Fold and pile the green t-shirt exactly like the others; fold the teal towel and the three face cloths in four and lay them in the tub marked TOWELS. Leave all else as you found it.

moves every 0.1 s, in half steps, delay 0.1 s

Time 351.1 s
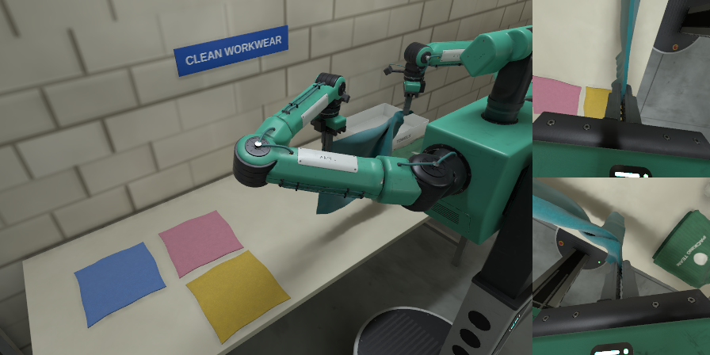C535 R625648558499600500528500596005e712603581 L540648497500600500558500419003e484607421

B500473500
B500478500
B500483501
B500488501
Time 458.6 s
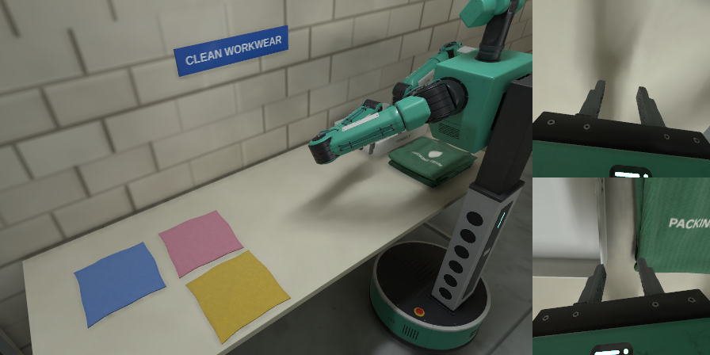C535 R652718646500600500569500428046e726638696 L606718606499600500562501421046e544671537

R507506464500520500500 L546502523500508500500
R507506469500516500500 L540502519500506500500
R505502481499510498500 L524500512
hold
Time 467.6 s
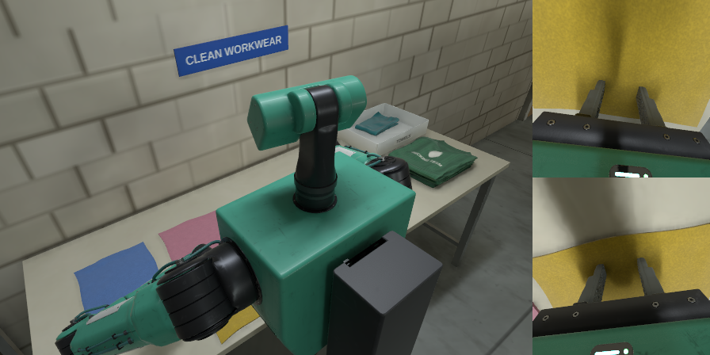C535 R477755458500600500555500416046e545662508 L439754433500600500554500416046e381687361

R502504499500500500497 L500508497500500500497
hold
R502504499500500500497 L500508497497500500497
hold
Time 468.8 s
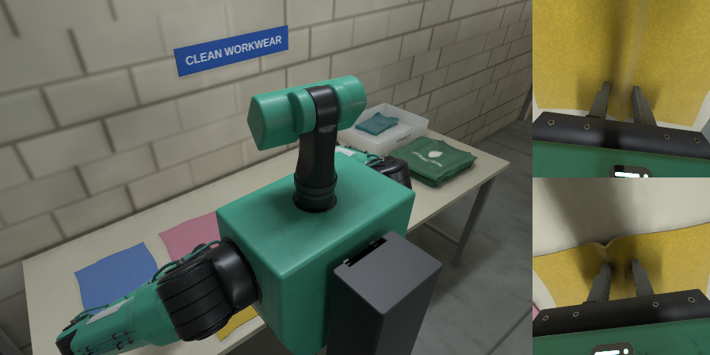C535 R477755458499600500554500416027e545662508 L439754433500600500554500416028e381687361

R502504499502500499497 L501508494498500501497
hold
R502504499500500500497 L500508497499500498497
hold
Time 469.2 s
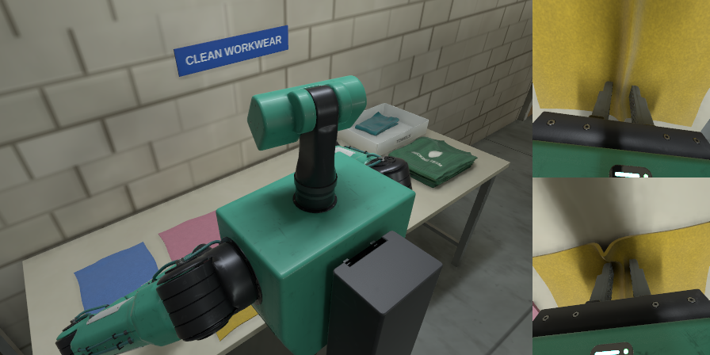C535 R477755458500600500554500416024e544662508 L439754433500600500554501416025e381687361

R502504499500500500497 L500508497498500501497
hold
R503504500500500500497 L499508496500500500497
hold
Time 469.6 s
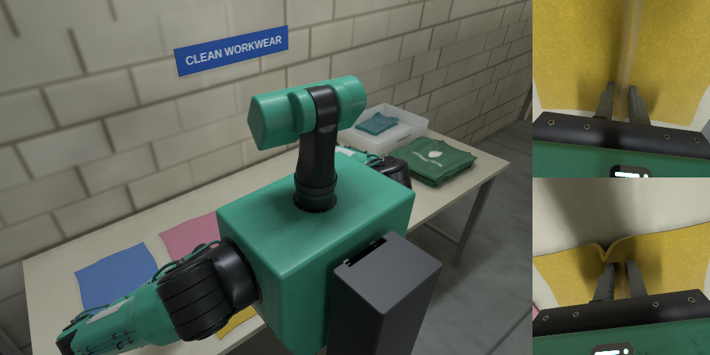C535 R477755458500600500554500416019e544662508 L439754433500600500554500416020e381687361

R502504499500500500497 L501508494498500501497
hold
R503504500500500500497 L500508497499500498497
L500508497499500498500
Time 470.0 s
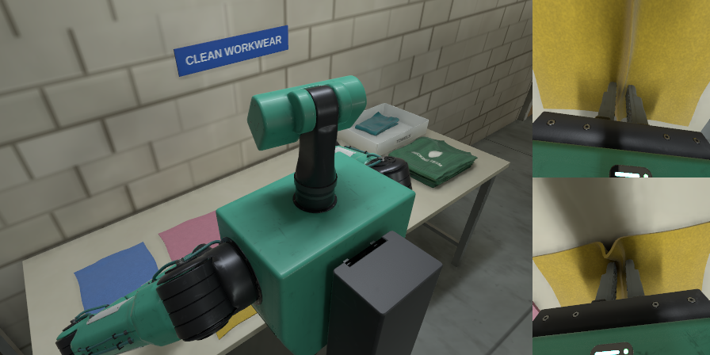C535 R477755458500600500554500416014e544662508 L439754433500600500554501416015e381687361

R502504499500500500497 L501508494498500501497
hold
L500508497500500500497
hold
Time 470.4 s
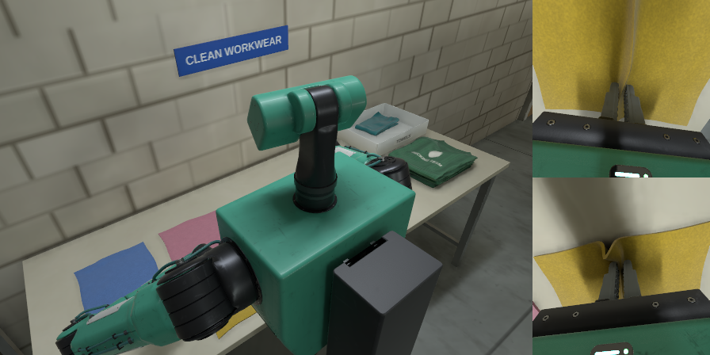C535 R477755458500600500554500416008e544662508 L439754433500600500554500416010e381687361

hold
hold
hold
L499508496498500501508
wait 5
L500506497
hold
hold
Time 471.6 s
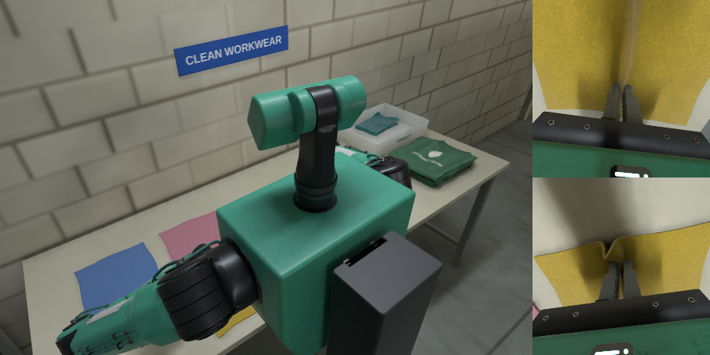C535 R477755458500600500554500416008e544662508 L439754433500600500554500416006e381687361

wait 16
R503486500500500500497 L499488496499500498504
R503466500 L500468497
R502450499 L502450499500500500504
R503440498 L503440498
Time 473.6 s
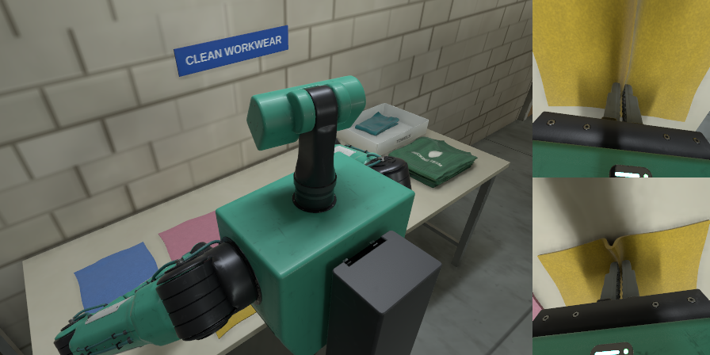C535 R477752458500600500554500416005e545660509 L439752433501600500554500416005e381686361

R506432501500500500497e504456515 L507434499
R510430503499500498504 L510430503
R520428510 L519428508
R531428514 L531428514e500484546
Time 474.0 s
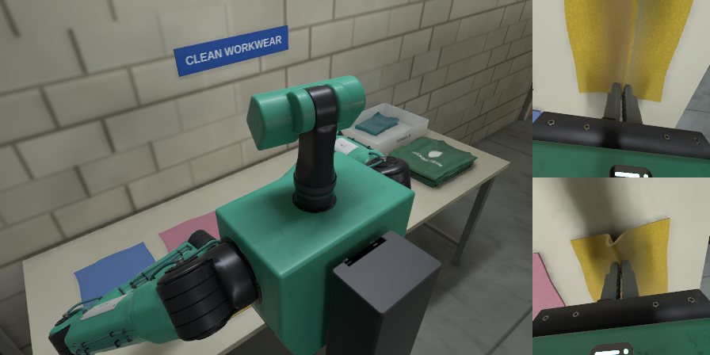C535 R478738458500600500554500416004e547652511 L440738433500600500554500416005e378682363

R543434520 L543434520
R556442523 L554442524
R564454527 L562454525
R568464529 L566464527497498500500e527490578
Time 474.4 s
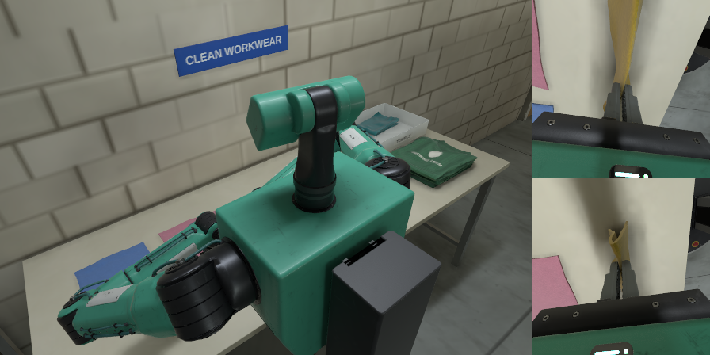C535 R487724462500600499554500416005e558643515 L448724437500600500554500416005e380680374

R568478529498500497500 L568478526496498498500e526480579
R566488527 L565488525498500497500e533490568
R561496523498500497500 L561494523498500497500e539506553
R556498523499500496500 L556496520498500497500e533494553
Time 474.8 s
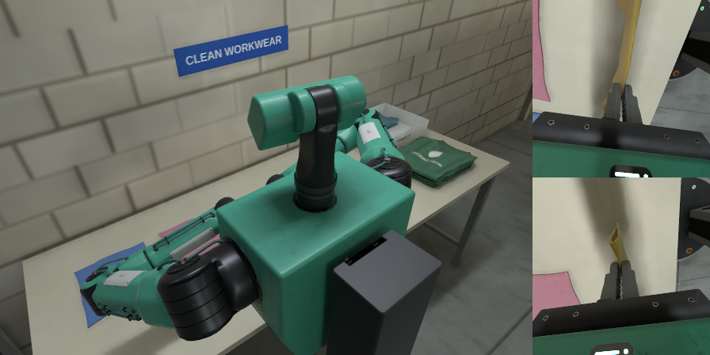C535 R501718468501600498554498416005e576637514 L463718443501600498554498416005e387678390

R550498519499500496500 L548500516498500497500e524478550
R541500517498500497500 L538502513498500497500e521484540
R521512511494498495500 L520510510495500496500
R503522508492498493500 L499522508494500495500
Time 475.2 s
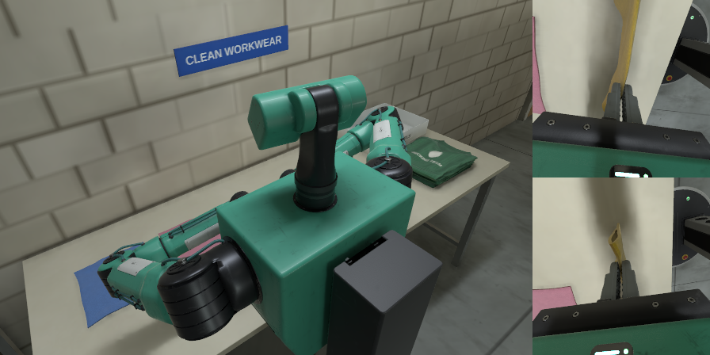C535 R512718472502600496554495416005e590635511 L474718447503600496554495416005e393676401

R488524514492500493500 L485524514492500493500
R480522520492500493500e475504507 L479524519492500493500
R480522526491500492500e469500509 L478524524489500493500
R481522528488500491500 L477524526488500491500
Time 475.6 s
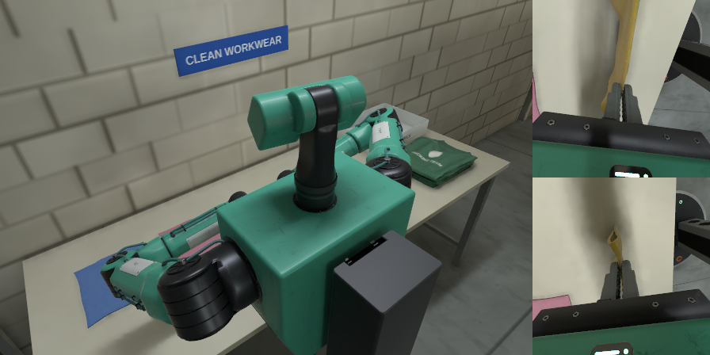C535 R510723476507599490554488417005e587636512 L472723451507599490554488417005e394677400

R478524530488500491500 L476526528488500491500
R476528531488500491500 L473528531488500491500
R475530532487500490500 L472530532487500490500
R475530532487500490500 L472532532487500490500
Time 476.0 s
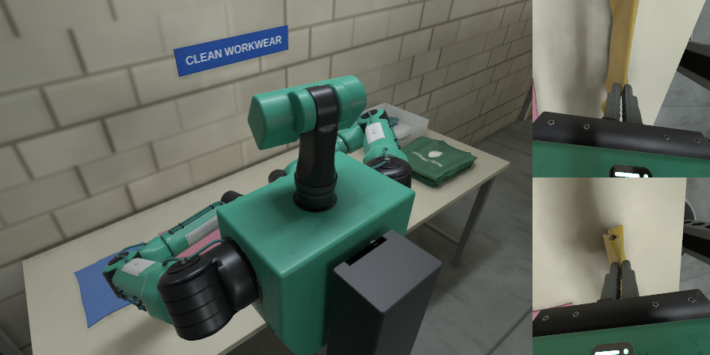C535 R506729483513597481553477418005e580638513 L468729458513597481553477418005e396678401

R475530532487500490500 L472532532485500491500
R476532531485500491500 L475532532485500491500
R476532531485500491500 L475532532487500490500
R478532530486500488500 L475532530486500488500
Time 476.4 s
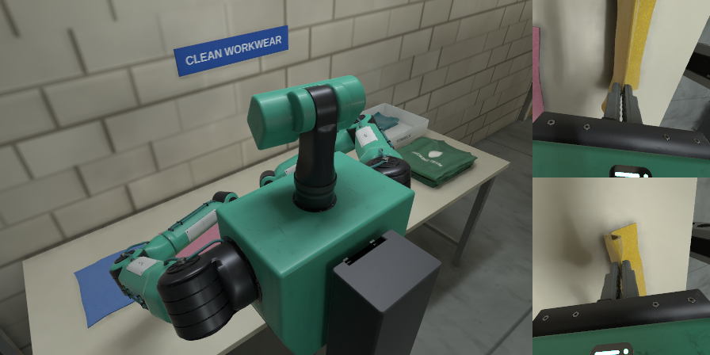C535 R500736490521593471551464422005e571643514 L462736465520593470550464421005e399679404

R478532527486500488500 L475530527485500491500
R480532526487500490500 L478530527485500491500
R483530523488500491500 L480530526488500491500
R484528522488500491500 L482528522488500491500
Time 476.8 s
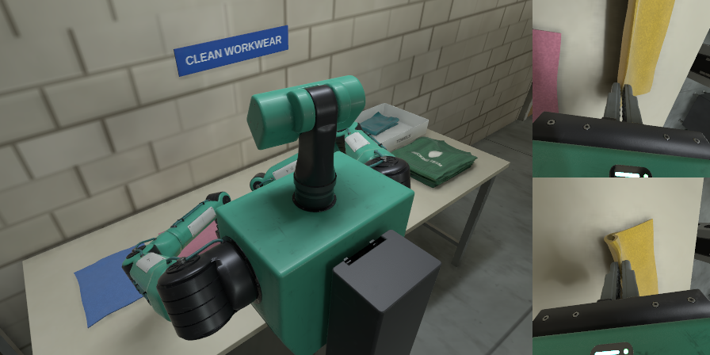C535 R495743497528587460547452426004e561650513 L457743472528587460547452426005e406680409

R486526518488500491500 L483526518488500491500
R487524515488500491500 L487524515489500493500
R490522510491500492500 L489520511491500495500
R493518508492500493500 L491516507494500495500
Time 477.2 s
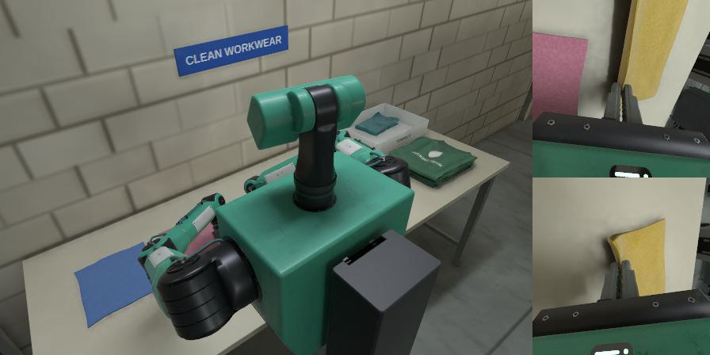C535 R492749502533581452544442431005e551656511 L454750477533581452544442431005e415680415

R497510502 L494508502495500496500
L499502498
hold
hold
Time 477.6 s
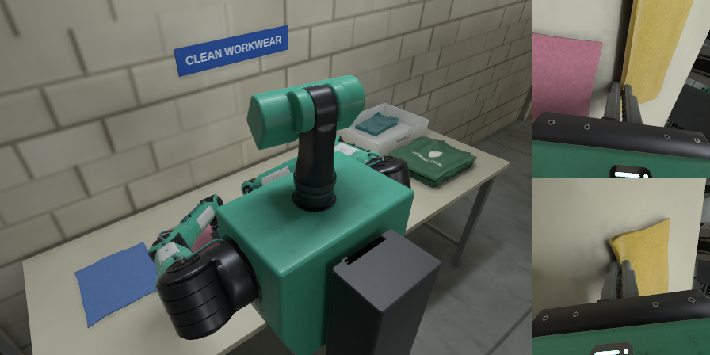C535 R491752504535579449542438433005e547659509 L453752479535578449542438434005e420680419

L499498496
hold
R502498499500500500517 L499498496500500500518
R502496499 L500494497
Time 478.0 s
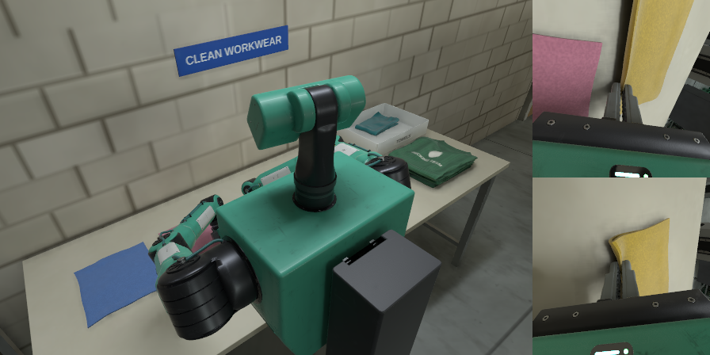C535 R491752504535579449542439433005e547659509 L453752479535579449542438434005e420680419

R499494498 L500492497
R499494498
R499490498 L499492498
R498488501 L497488500
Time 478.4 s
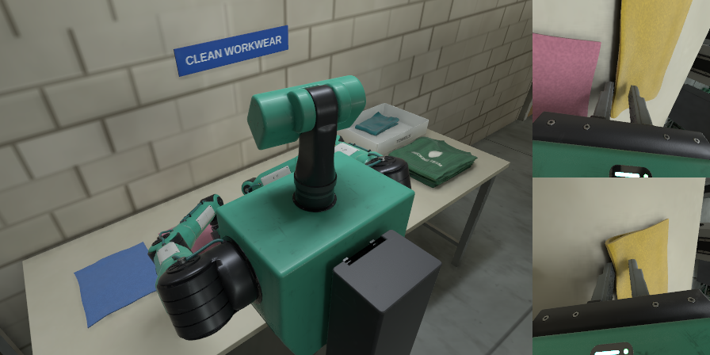C535 R491752504535579449542438433022e547659510 L453752479535579449542438434023e420679419

R494482505 L495480504
R490472510 L490472510
R490472510 L490472510
R495484504
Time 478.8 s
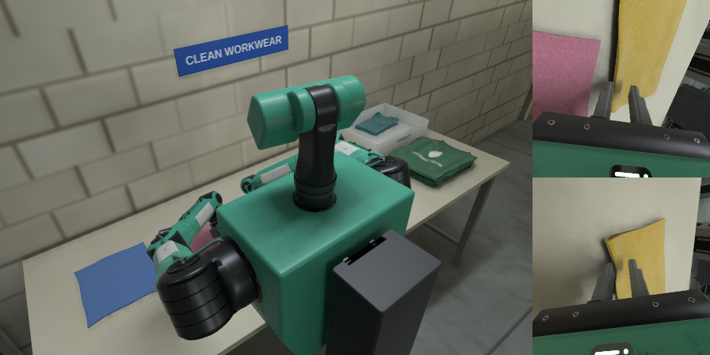C535 R490748506535579449542439433022e547657510 L451748481535579449542438434023e419678420

hold
hold
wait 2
L499498496
L498498494
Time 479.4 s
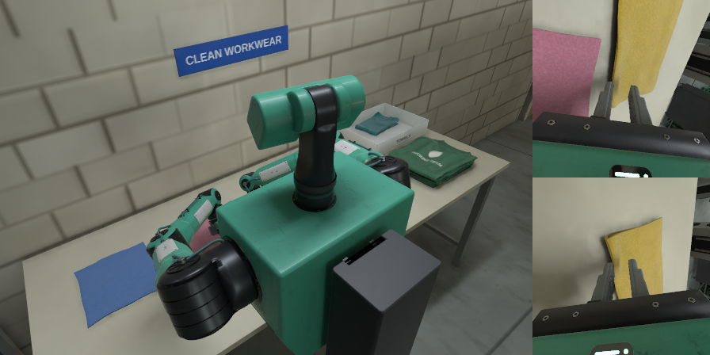C535 R489746506535579449542438433022e547656510 L451746481535579449542438434023e419677420

hold
hold
hold
R492474506500500500524 L492474506503500500523
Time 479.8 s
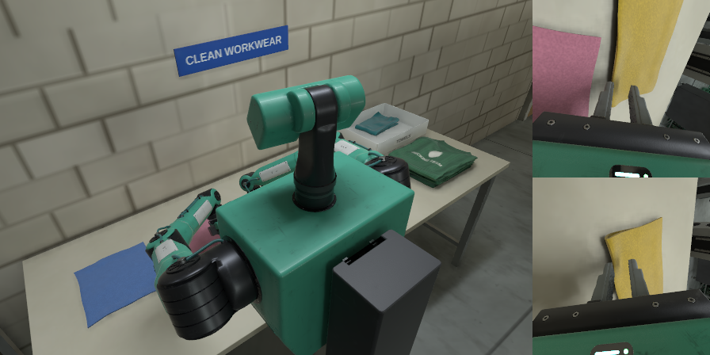C535 R489746506535579449542438433022e547656510 L450746481535579449542438434023e418677420

R481452515501500502500e482470506 L481452515504500502500
R463450518509500505500e479468506 L463450518509500505500
R448466515517500509500 L447466513515502509500e463468498
R436478509520502512500 L431478513520502512500
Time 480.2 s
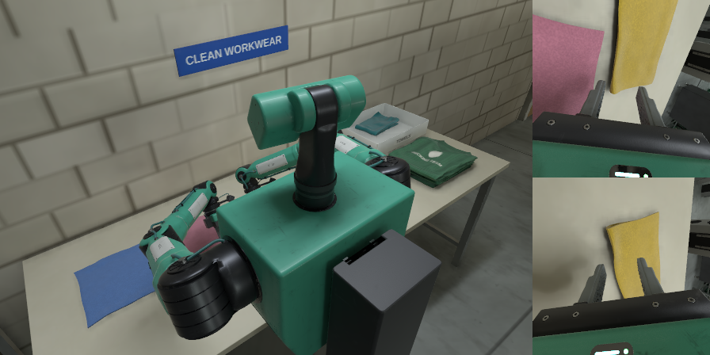C535 R484739510533582453544443431046e545651512 L445738485533582453544443431046e415673420

R426486506522504516500 L426486512524502514500
R424494506526504518500 L422494510526504518500
R422496507529504518500 L419498510528504519500
R419500507529504518500 L417502511528502516500
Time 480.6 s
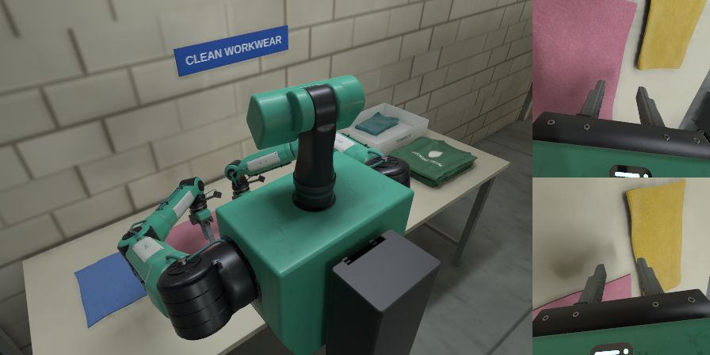C535 R468736512522592468547461421046e540648511 L429736488521592468547462421046e403669415

R421508508526504518500 L415508515528502516500
R422514510525504516500 L417516517525504516500
R423522512524502514500 L421522516522504516500
R429528512521502514500 L427528516519502515500
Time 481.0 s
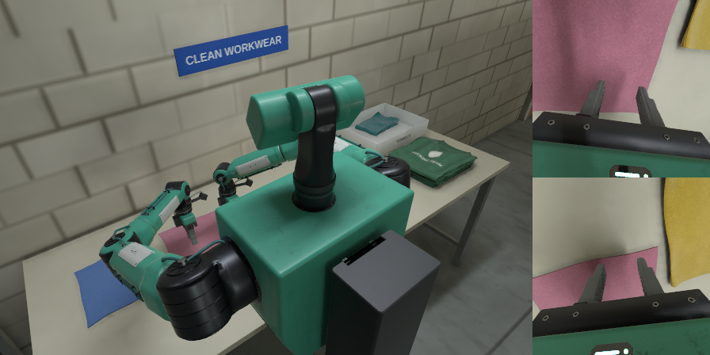C535 R451739515510599486549483414046e531647509 L411739492510599486549483414046e394667408

R437532513517502512500 L434532516517502512500
R446532512513502510500 L443530514515502509500
R456528512512502509500 L453526511512500509500
R476516506 L472514506
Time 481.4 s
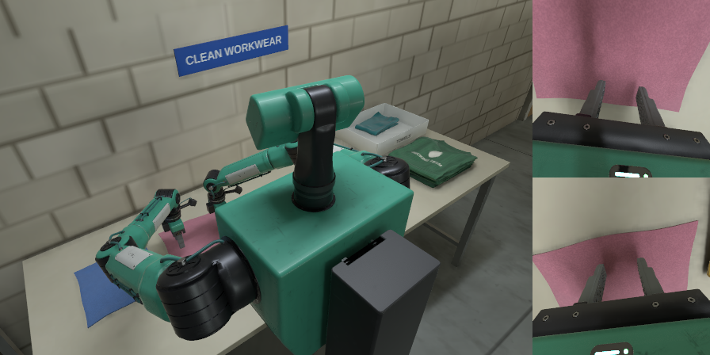C535 R437746518502600497549497413046e520651504 L397746496502600498548497413046e392668405

hold
R502498499501500502500
hold
hold
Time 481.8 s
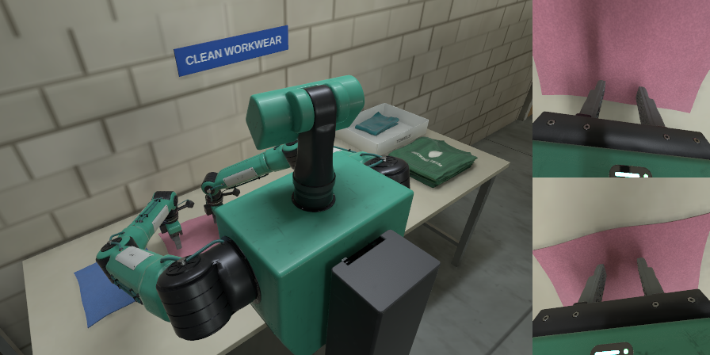C535 R435747519500600500548500412046e517652502 L395747496500600500549500413046e393669405

hold
L502498499
L503498500
hold
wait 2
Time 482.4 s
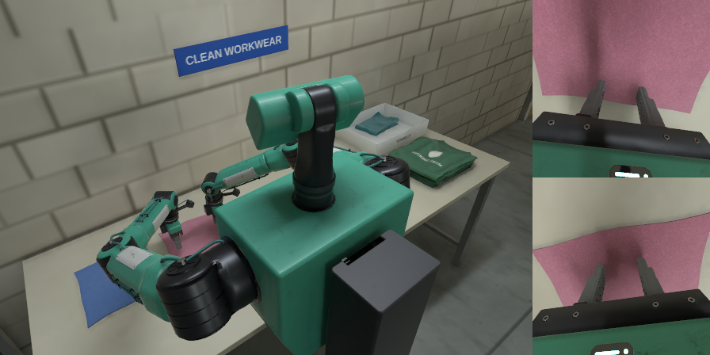C535 R435747519500600500548500412046e518652502 L395747497500600500549500413046e393669406

R504508499 L503508498
R506518501 L504518499e514502512
R506524501 L506522498
R504522502 L504518499
R504520499 L503520498
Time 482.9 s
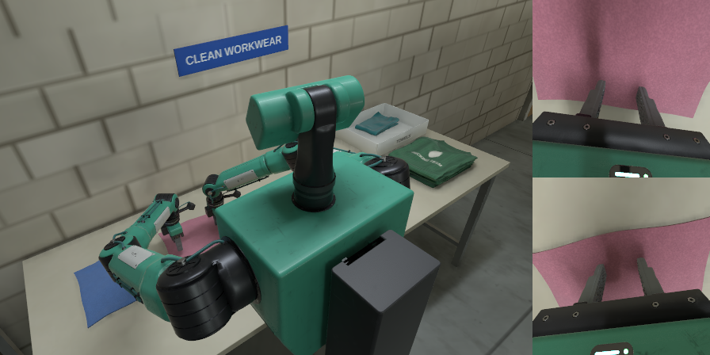C535 R435751519500600500548500412046e517655501 L395750497500600500549500413046e394669407

R504516499 L503518498
R502512499 L503512498
R502508499 L502506499
R503510498 L502508499
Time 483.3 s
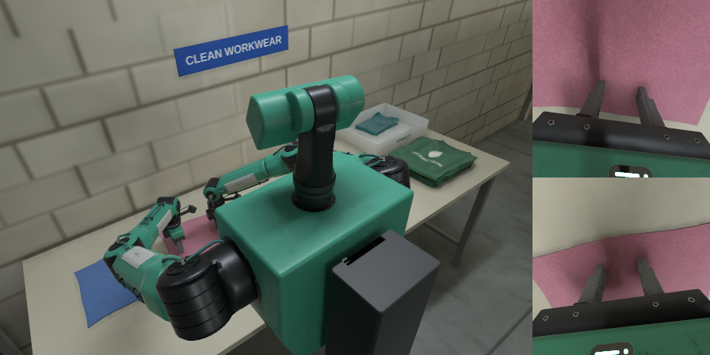C535 R436754520500600500548500413046e516657500 L395754497500600500549500413046e396671407

L502508499
R502510499
hold
hold
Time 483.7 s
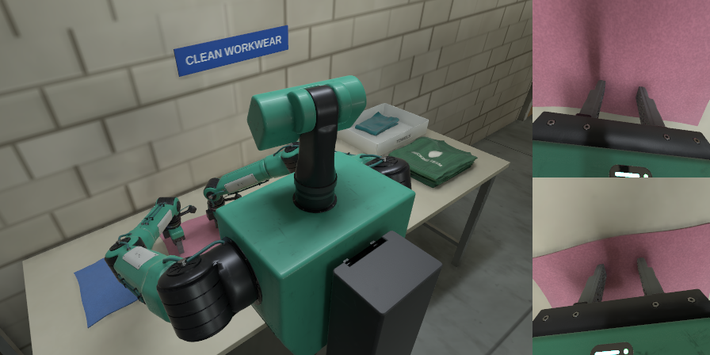C535 R436754520500600500548500413046e516657500 L395754497500600500549500413046e397671408

R503510498500500500497 L502508499500502500497
hold
R502510499500500500497
L502508496499500498497
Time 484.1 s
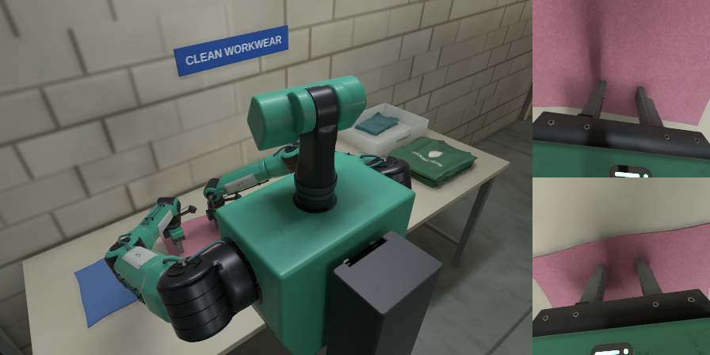C535 R436754520500600500548500413043e516657500 L395754497499600500548501412043e397671408

R503510498499500498497
L502508496500500500497
R503510498500500500497
L502508496499500498497
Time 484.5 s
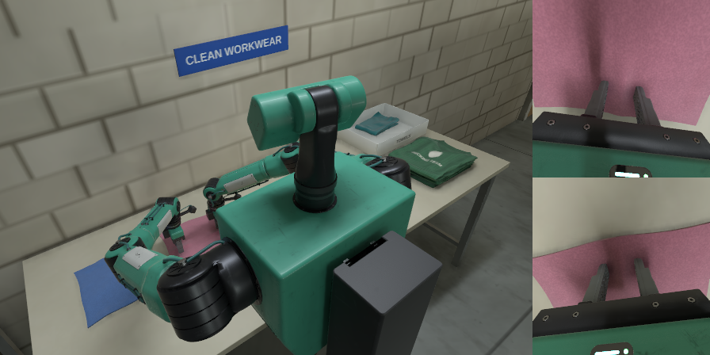C535 R435754520500600500548500412038e516657499 L395754497500600501548501412038e396671407

R505510496500500500497
L502508496498500501497
R503510498499500498497
L502508496499500498497
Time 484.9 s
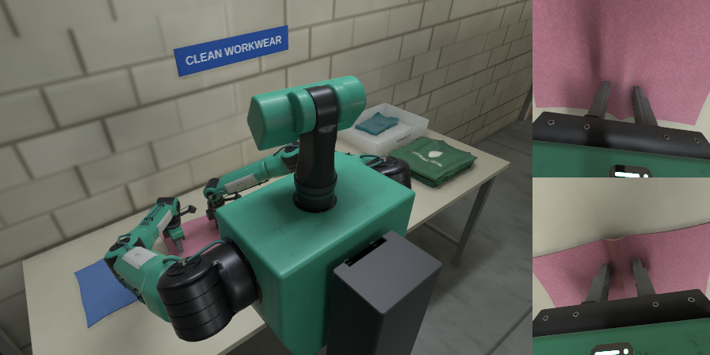C535 R435754520500600500548501412032e516657500 L395754497500600500548501412033e396671407

R503510498500500500497 L502508496499500498500
L502508496500500500497
R503510498500500500497
L502508496497500500497
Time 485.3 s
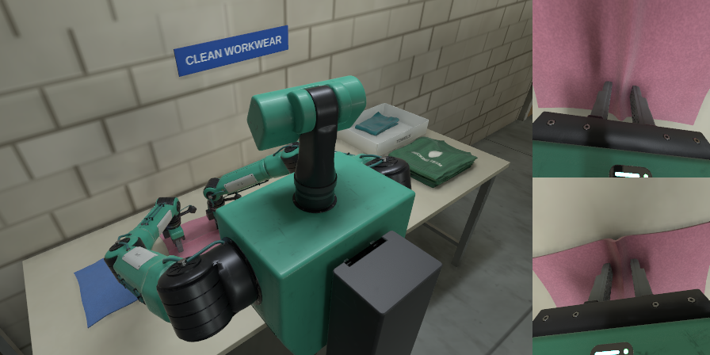C535 R435754520500600500548500412027e516657500 L395754497500600501548501412027e396671407

R505510496499500498497
L500508497500500500497
R503510498500500500497 L500508497500500500500
L502508496500500500497
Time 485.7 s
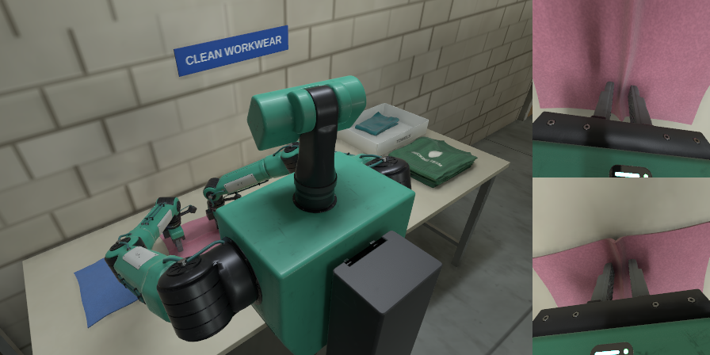C535 R435754520500600500548500412019e516657500 L395754497500600501548501412022e396671407

R503510498500500500497
L502508496499500498497
R503510498499500498497
L502508496498500501497
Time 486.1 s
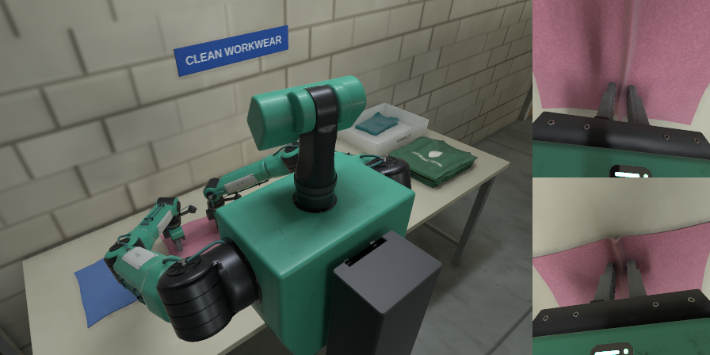C535 R435754520500600500548501412017e516657500 L395754497500600501548500412017e396671407

R505510496500500500497
L500508497499500498497
R503510498500500500497 L500508497499500498500
L502508496500500500497
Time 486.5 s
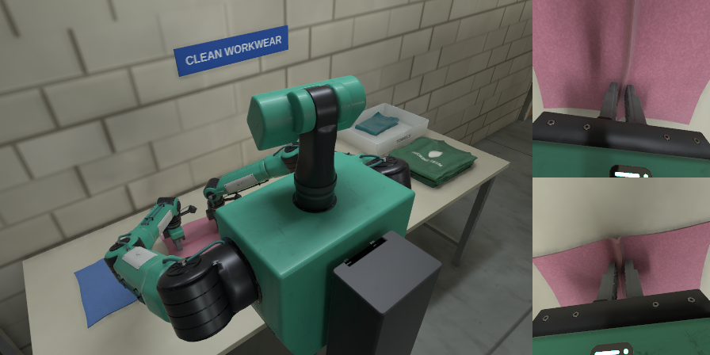C535 R435754520500600500548501412009e516657500 L395754497500600500548500412012e397671408

R503510498499500498497
L502508496498500501497
hold
hold
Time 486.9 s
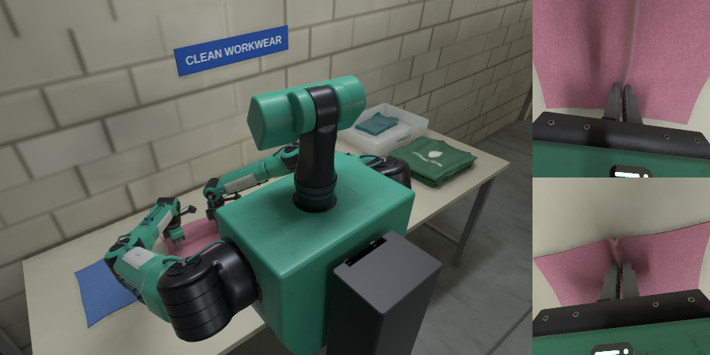C535 R435754520500600500548500412005e516657499 L395754497500600500548501412005e396671407

hold
R503510498500500500508
L500508497499500498508
hold
hold
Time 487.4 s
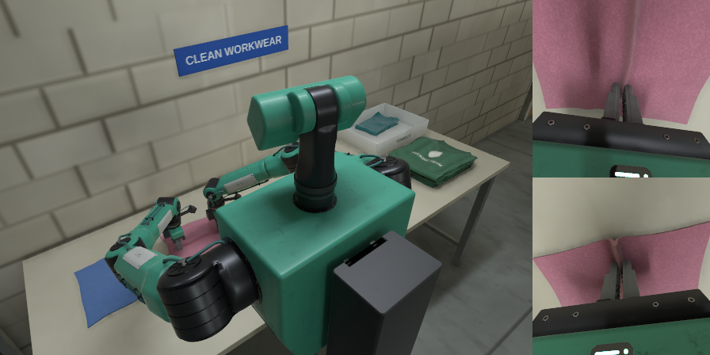C535 R435754520500600500548500412006e516657500 L395754497500600500548500412006e397671408

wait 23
R503494498500500500504 L502494496500500500504
R503476498 L500476497
R502458499500500500504 L502458499
R502444499 L502446496
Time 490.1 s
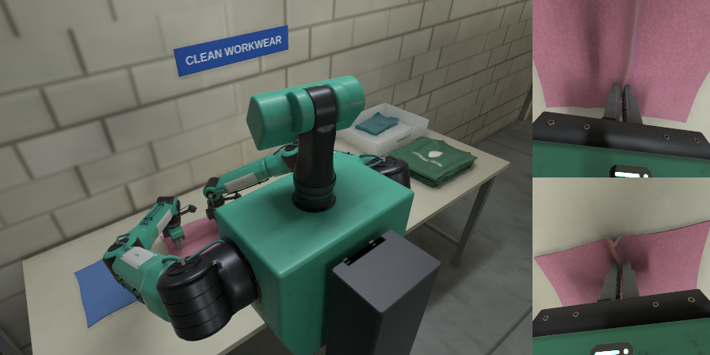C535 R435753520500600500548500412005e517656501 L395753497500600500548500412005e395671407

R502438496 L502440496
R500434500500498500500 L500438497
R497432502 L496434501500498500500e485468504
R492432503500498500500 L494434502500496500500e486466505
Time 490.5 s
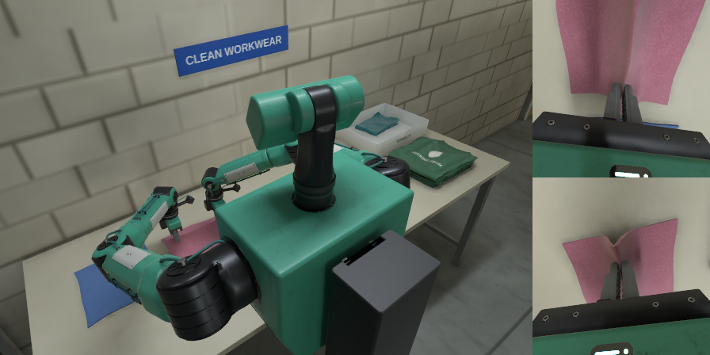C535 R436740520500600500549500413005e520648504 L395740497500600500548500412005e390666405

R488432504500496500500 L490434503500496500500e489468506
R483436508500494500500 L487438503500494500500
R477442513500492500500 L481440508500492500500
R471452515500492500500 L476450511500492500500
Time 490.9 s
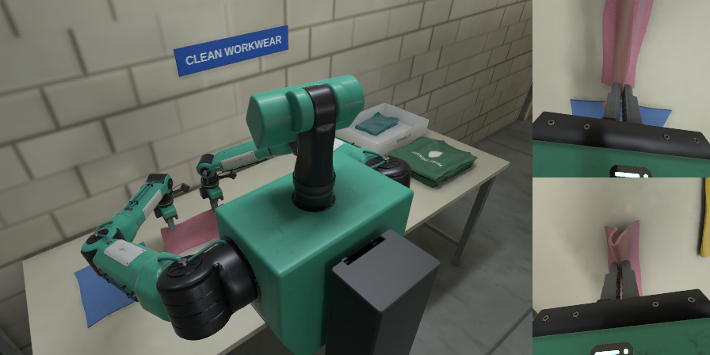C535 R433726521500600500551501414005e520641506 L393727498500600500551500414005e387659404

R465466520504494502500 L468464515502494503500
R463482521505496504500 L464478515505496504500
R465494520505496504500 L465488514505496504500
R471500515505498504500 L471496512505498504500
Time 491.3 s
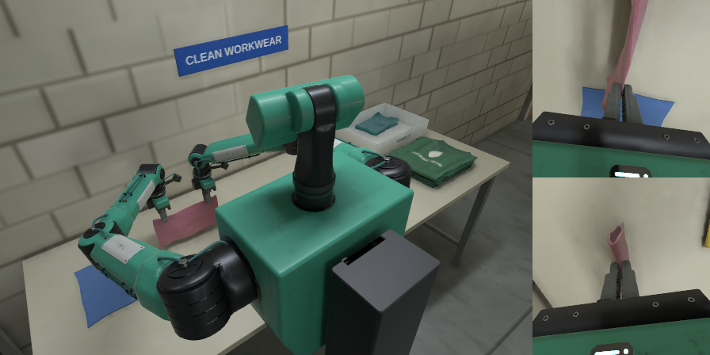C535 R425718526499600502555502416005e513638503 L386719501499600502555502416005e386655406

R486508505508500504500 L487508503506500505500
R502516493509500505500 L501518492508500507500
R514520482511498507500 L512522480511498507500
R519520475509498508500e524498514 L519520475511498507500
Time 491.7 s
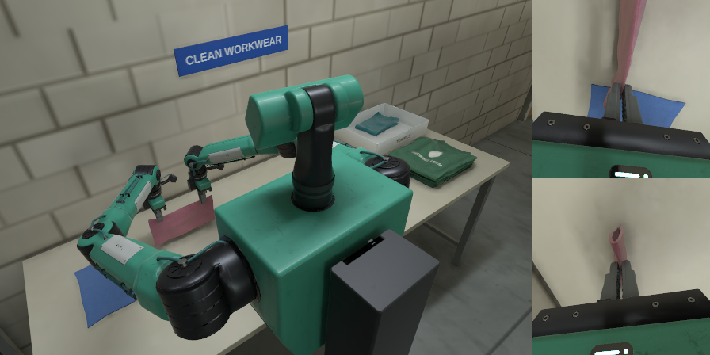C535 R421721527496600507555508417005e510639501 L382721502496600506555508417005e385656405

R521520471511500507500 L522522470511500507500e480514465
R522520470512500509500 L523524467511500507500
R524524466513500510500 L523526464512500509500
R526526465513500510500 L527528464513500510500
